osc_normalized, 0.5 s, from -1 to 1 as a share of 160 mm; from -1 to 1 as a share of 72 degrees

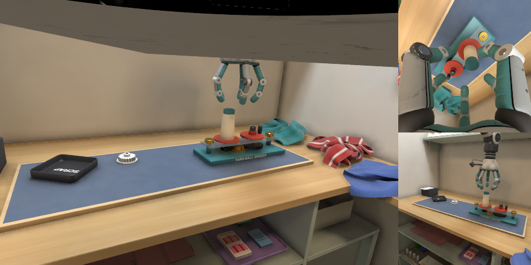R 672 22 198, 0 0 -100, 99 15 0, 82, tips 0 -49 147, 46 -15 147, 29 39 147, -28 39 147, -46 -15 147. Camera -28 181 289, 96 -8 -27, -7 -100 5

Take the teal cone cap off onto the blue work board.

[0.050, 0.060, -0.005, -0.004, 0.006, -0.033, -0.04, 0.000, 0.000, 0.000, 0.000, 0.000, 0.000, 0.000, 0.000, 0.000, 0.000, 0.000, 0.000, 0.000, 0.000, 0.000]
